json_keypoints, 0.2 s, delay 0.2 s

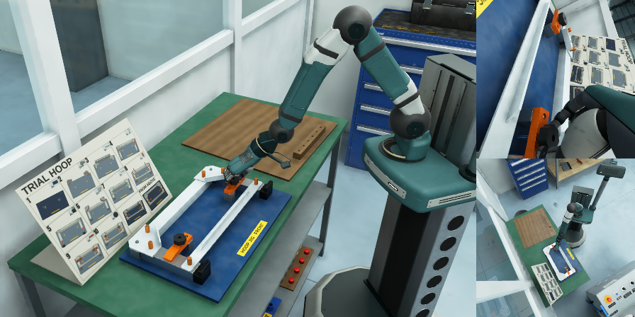R 538 -181 897, 11 -46 -88, 98 22 0, 15, tips 16 26 124, 17 68 125, 6 44 71. Base. Camera 896 926 1746, -27 -79 -55, -95 31 1
{"arm": {"points": [525.8, -125.8, 1003.0, 521.3, -184.8, 897.1, 555.5, -177.2, 897.2], "thumb": [16.2, 26.0, 124.1], "index": [17.1, 68.4, 125.3], "middle": [6.4, 43.6, 71.4]}, "base": [0.0, 0.0, 0.000]}

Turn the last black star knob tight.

{"arm": {"points": [526.2, -125.9, 1003.0, 528.7, -182.6, 896.8, 548.7, -178.2, 896.9], "thumb": [18.3, 56.0, 112.8], "index": [19.9, 39.6, 114.4], "middle": [6.4, 43.7, 66.2]}}
